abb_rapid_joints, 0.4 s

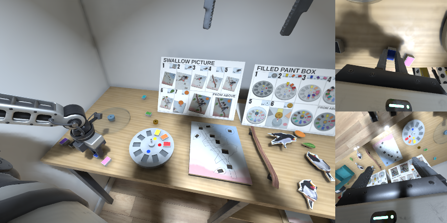R joints 147 -4 -121 60 -26 98 -129, 402 29 475, 0 0 -100, 0 100 0, 110. L joints 16 99 -56 121 -106 52 32, 252 420 21, 0 0 -100, 1 -100 0, 21. Torso joints 430. Base. Head 25 42. Camera 116 35 509, 67 32 -67, 42 -91 0
T_ROB_R: MoveAbsJ [147.3,-3.6,-121.0,60.2,-26.1,97.8,-128.7], vmax, fine, tool0;
T_ROB_R: g_MoveTo 110.0;
T_ROB_L: MoveAbsJ [15.6,98.6,-56.2,121.3,-105.5,51.6,31.8], vmax, fine, tool0;
T_ROB_L: g_MoveTo 21.1;
Set_torso [429.5];
Set_base [0.0,0.0,0.0];
Set_head [25.1,42.0];

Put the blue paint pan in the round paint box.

T_ROB_L: MoveAbsJ [16.2,100.4,-55.5,122.6,-103.8,52.2,31.4], vmax, fine, tool0;
T_ROB_L: g_MoveTo 0.0;
